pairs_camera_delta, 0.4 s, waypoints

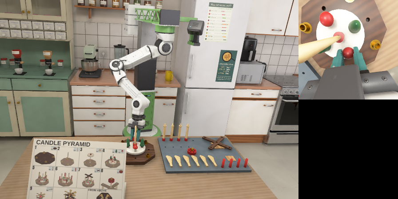R -91 247 1452, -13 99 11, -96 -15 22, 28. Base. Camera 834, 6 -93 -36

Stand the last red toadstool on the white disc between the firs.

position x=+0 y=+0 z=+0 rotation rx=-0.1 ry=+0.0 rz=+0.0 grip=+11 | base forward=+0 left=+0 turn_left=+0.0
